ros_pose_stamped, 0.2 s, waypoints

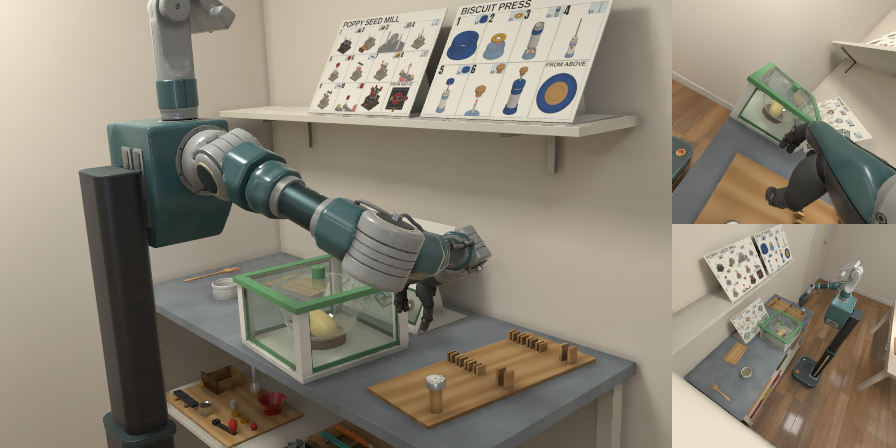R 412 -237 196, 2 23 -97, 14 96 23, 59, tips 15 10 124, 24 84 126, 7 84 125, -10 41 66, -22 39 59. Base. Camera -510 -1212 710, 59 78 -23, 79 -61 -5
pose: {position: {x: 0.4122, y: -0.2369, z: 0.1961}, orientation: {x: -0.069, y: -0.991, z: -0.114, w: 0.000}}
gripper: {position: 0.0591}
thumb: {thumb_x: 0.0150, thumb_y: 0.0096, thumb_z: 0.1243}
index: {index_x: 0.0235, index_y: 0.0839, index_z: 0.1257}
middle: {middle_x: 0.0068, middle_y: 0.0836, middle_z: 0.1250}
ring: {ring_x: -0.0099, ring_y: 0.0405, ring_z: 0.0656}
little: {little_x: -0.0216, little_y: 0.0395, little_z: 0.0592}
base: {forward: 0.0000, left: 0.0000, turn_left: 0.000}

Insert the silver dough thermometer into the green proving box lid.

pose: {position: {x: 0.4024, y: -0.2889, z: 0.1781}, orientation: {x: -0.056, y: -0.998, z: -0.028, w: -0.003}}
gripper: {position: 0.0595}
thumb: {thumb_x: 0.0151, thumb_y: 0.0093, thumb_z: 0.1243}
index: {index_x: 0.0235, index_y: 0.0840, index_z: 0.1257}
middle: {middle_x: 0.0068, middle_y: 0.0838, middle_z: 0.1251}
ring: {ring_x: -0.0099, ring_y: 0.0404, ring_z: 0.0648}
little: {little_x: -0.0213, little_y: 0.0394, little_z: 0.0586}
